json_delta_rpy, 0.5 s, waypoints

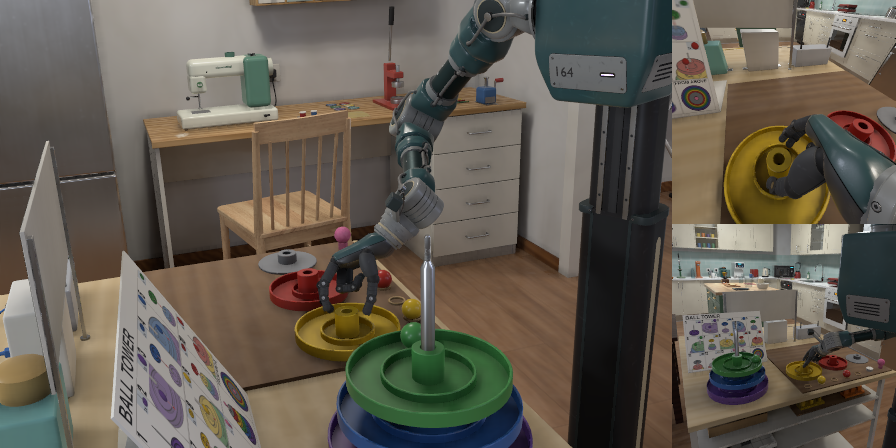R 421 -233 63, 46 29 -84, 51 -86 -1, 55, tips 15 11 125, 24 81 126, 7 80 126, -10 40 66, -21 39 59. Base. Camera 1191 636 616, -62 -71 -33, -74 67 -5

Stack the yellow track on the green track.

{"arm": {"position": {"x": 0.1, "y": 0.0, "z": -12.6}, "rotation": {"roll": -0.1, "pitch": 0.0, "yaw": -0.2}, "grip": 0.39, "thumb": {"thumb_x": 0.1, "thumb_y": 7.3, "thumb_z": 0.0}, "index": {"index_x": 0.0, "index_y": -10.7, "index_z": 0.0}, "middle": {"middle_x": 0.0, "middle_y": -11.7, "middle_z": 0.0}, "ring": {"ring_x": 0.0, "ring_y": -0.1, "ring_z": -0.1}, "little": {"little_x": 0.5, "little_y": 0.1, "little_z": -0.7}}, "base": {"forward": 0.1, "left": 0.1, "turn_left": 0.0}}
